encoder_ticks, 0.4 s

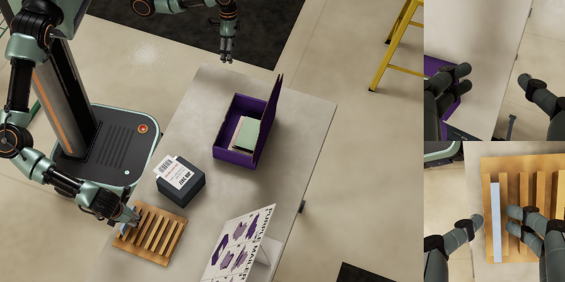R joints -5 64 77 80 -80 -6, 394 -562 50, 4 24 -97, 99 -14 0, 26, tips 0 -22 145, 12 22 146, -12 21 147. L joints 28 -8 87 11 -107 -84, 569 108 108, 10 -32 -94, 4 95 -31, 56, tips 0 37 146, 12 -35 147, -12 -35 147. Torso joints 763. Base. Camera 886 -1204 1767, -15 49 -86, 97 24 -3
1988,2778,2924,2958,1138,1974,26,0,-22,145,12,22,146,-12,21,147,2363,1952,3037,2174,829,1096,56,0,37,146,12,-35,147,-12,-35,147,763,0,0,2048

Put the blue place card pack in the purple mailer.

1988,2778,2923,2958,1137,1974,12,0,-14,145,12,16,146,-12,14,147,2363,1952,3037,2174,829,1096,55,0,37,146,12,-36,147,-12,-35,147,763,0,0,2048
